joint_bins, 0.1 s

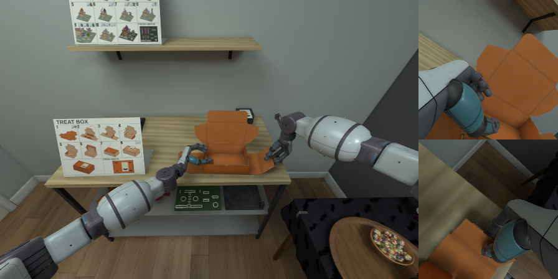R joints 75 50 -79 79 77 -79 113, 732 -331 55, -6 61 -79, 8 -79 -61, 1, tips 22 49 153, 30 72 155, 6 70 155. L joints 40 36 -57 93 -37 -13 155, 738 6 86, 33 -89 -30, -94 -30 -16, 50, tips 22 -23 153, 30 -93 155, 6 -93 155. Torso joints 557. Base. Camera 126 -2 706, 76 -1 -65, -1 -100 0

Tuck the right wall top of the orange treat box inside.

132 126 125 134 118 120 137 0 129 132 126 127 126 127 128 126 127 128 128 128 128 128 128 128 126 128 128 128 128 128 128 128 128 128 128 128 128 128
